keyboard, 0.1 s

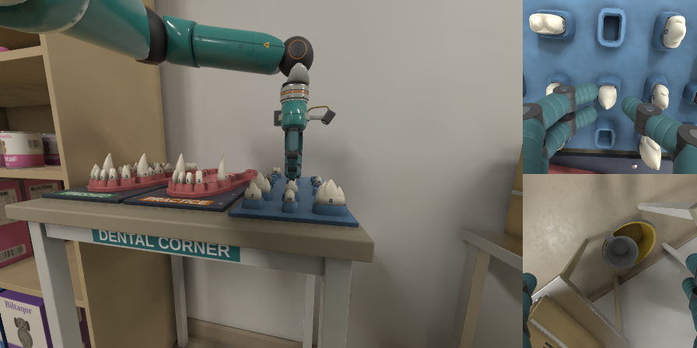R 293 -108 92, 0 100 0, -70 0 72, 126, tips 0 -75 146, 12 74 147, -12 74 147. L 70 52 386, 0 100 0, -20 0 -98, 20, tips 0 19 145, 12 -18 147, -12 -19 146. Base. Head 46 8. Camera 88, 0 14 99, 100 0 0

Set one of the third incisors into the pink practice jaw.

L> f4 x9 thumb 0 -1 0 index 0 1 0 middle 0 1 0
